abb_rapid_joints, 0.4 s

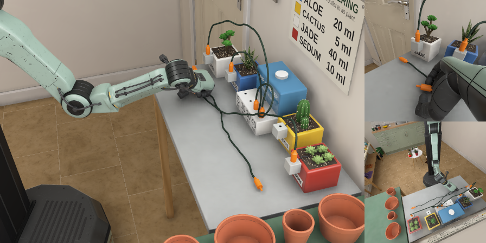R joints 0 29 84 42 -92 -17, 663 180 -2, -29 39 -87, 80 60 0, 15, tips 23 31 129, 24 77 131, 8 53 90, -14 49 80. Torso joints 532. Camera 792 -1160 907, -10 79 -61, 99 9 -5
MoveAbsJ [-0.3,29.4,83.6,42.2,-92.1,-16.9], vmax, fine, tool0;
g_MoveTo 14.6;
Set_thumb [22.9,31.2,128.8];
Set_index [23.7,77.1,130.5];
Set_middle [8.1,52.7,89.6];
Set_ring [-13.6,48.6,80.0];
Set_torso [531.6];

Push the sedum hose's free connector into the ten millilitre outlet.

MoveAbsJ [-0.3,29.4,83.2,42.2,-92.0,-17.0], vmax, fine, tool0;
g_MoveTo 5.7;
Set_thumb [22.3,37.3,128.8];
Set_index [24.3,69.8,131.0];
Set_middle [8.1,52.7,89.7];
Set_ring [-13.6,48.6,80.2];
